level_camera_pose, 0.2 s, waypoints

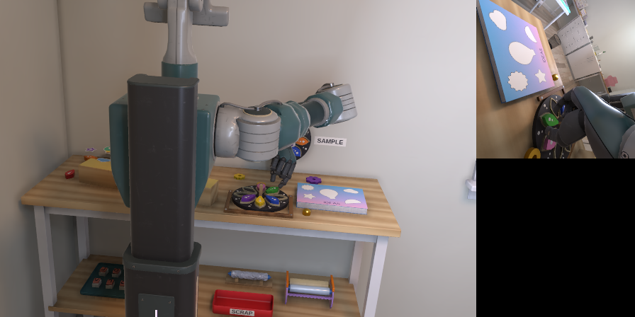R 154 591 1419, -31 94 -14, 42 0 -91, 20, tips 15 22 124, 15 72 125, 7 44 74, -10 41 66, -22 39 59. Base. Camera 639, 2 34 94, 100 -5 0
R539648605469594486542500409020t500500500i500500500m500500500r500500500l500500500 B500500500

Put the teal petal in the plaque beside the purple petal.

R536638605478596486554500416023t500498500i500502500r500500499l500500499
